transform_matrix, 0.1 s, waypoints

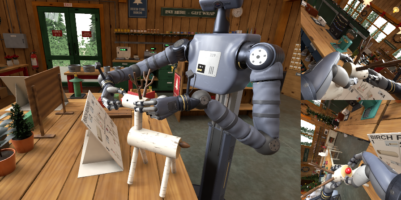R 541 -68 326, -39 92 0, 81 34 -48, 36, tips 15 21 124, 24 72 125, 6 72 125, -10 41 66, -21 39 59. L 500 19 328, 43 -88 -20, -90 -43 -3, 46, tips 15 -16 124, 24 -77 126, 6 -77 125, -10 -43 56, -22 -42 51. Base. Camera 832 552 562, -54 -77 -33, -83 56 2
right matrix: 0.446 0.807 -0.388 0.541 0.191 0.338 0.922 -0.068 0.875 -0.485 -0.003 0.326; gripper: 0.036; thumb: 0.015 0.021 0.124; index: 0.024 0.072 0.125; middle: 0.006 0.072 0.125; ring: -0.010 0.041 0.066; little: -0.021 0.039 0.059
left matrix: 0.065 -0.901 0.428 0.500 -0.194 -0.432 -0.881 0.019 0.979 -0.026 -0.203 0.328; gripper: 0.046; thumb: 0.015 -0.016 0.124; index: 0.024 -0.077 0.126; middle: 0.006 -0.077 0.125; ring: -0.010 -0.043 0.056; little: -0.022 -0.042 0.051
base: 0.000 0.000 0.000

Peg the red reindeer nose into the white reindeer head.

right matrix: 0.442 0.803 -0.400 0.547 0.198 0.348 0.916 -0.085 0.875 -0.484 -0.006 0.326; gripper: 0.043; thumb: 0.015 0.017 0.124; index: 0.024 0.076 0.125; middle: 0.006 0.076 0.125; ring: -0.010 0.041 0.065
left matrix: 0.076 -0.900 0.430 0.500 -0.195 -0.436 -0.879 0.019 0.978 -0.017 -0.208 0.328; gripper: 0.032; thumb: 0.019 -0.059 0.110; index: 0.021 -0.054 0.120; middle: 0.006 -0.057 0.118
base: 0.000 0.000 0.001
